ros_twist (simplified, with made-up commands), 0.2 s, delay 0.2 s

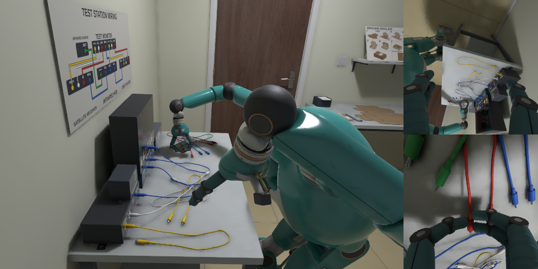R 496 -350 25, -16 20 -97, -98 -11 15, 5, tips 0 -13 129, 12 9 130, -12 10 131. L 350 386 299, 12 -41 -90, 96 26 1, 126, tips 0 75 145, 12 -74 147, -12 -74 147. Base. Camera 418 820 613, -1 -92 -38, -100 0 4

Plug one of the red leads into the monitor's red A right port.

right_twist: {linear: {x: -0.015, y: 0.092, z: 0.111}, angular: {x: -0.01, y: -0.10, z: -0.53}}
right_gripper: {position: 0.000}
right_thumb: {thumb_x: 0.000, thumb_y: 0.011, thumb_z: -0.003}
right_index: {index_x: 0.000, index_y: -0.007, index_z: -0.005}
right_middle: {middle_x: 0.000, middle_y: -0.010, middle_z: -0.003}
left_twist: {linear: {x: 0.000, y: 0.000, z: 0.000}, angular: {x: 0.00, y: 0.00, z: 0.00}}
left_gripper: {position: 0.126}
left_thumb: {thumb_x: 0.000, thumb_y: 0.000, thumb_z: 0.000}
left_index: {index_x: 0.000, index_y: 0.000, index_z: 0.000}
left_middle: {middle_x: 0.000, middle_y: 0.000, middle_z: 0.000}
cmd_vel: {linear: {x: 0.000, y: 0.000}, angular: {z: 0.00}}
